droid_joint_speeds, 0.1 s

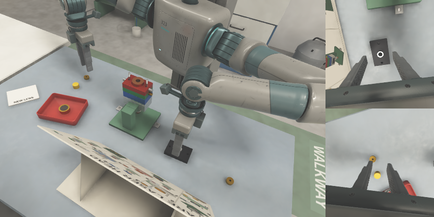R joints 119 48 -105 132 -71 82 -93, 435 -209 940, 0 0 -100, 11 99 0, 40. L joints 125 63 -118 134 -76 83 -6, 429 315 915, 0 0 -100, -95 -31 0, 72. Torso joints 578. Camera 791 497 1495, -54 -41 -73, -68 73 9

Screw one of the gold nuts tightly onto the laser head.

[-0.03, 0.11, -0.06, 0.02, -0.08, 0.00, -0.24, 0.68, 0.00, 0.00, 0.00, 0.00, 0.00, 0.00, 0.00, 0.44, 0.001]
